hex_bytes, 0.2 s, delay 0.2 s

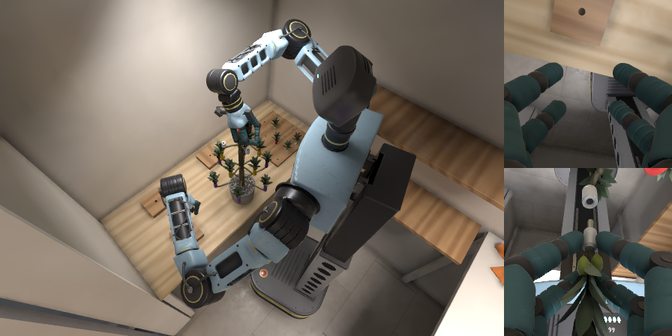R 3 700 577, 37 91 -20, 49 0 87, 6, tips 19 -10 131, 19 13 130, -19 5 129, -19 -7 129. L -233 957 424, 0 100 0, 50 0 87, 39, tips 19 28 131, 19 -28 131, -19 -28 131, -19 28 131. Base. Camera 1201, 1 83 56, 100 -1 0

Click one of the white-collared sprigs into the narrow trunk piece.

80B7FF813800800800FFF80080080080D7FB802800800800800800800800800800800800800A64800800800800800800800800800800800800800800800
